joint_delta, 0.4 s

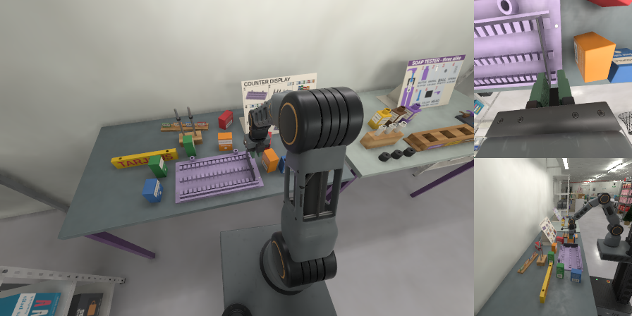R joints -2 22 113 0 45 -7, 475 18 131, 1 0 -100, 17 -99 0, 18. Torso joints 549. Base. Camera 14 157 709, 61 -8 -79, -13 -99 0

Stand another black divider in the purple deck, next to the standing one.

R647510479501513058504 B500500500
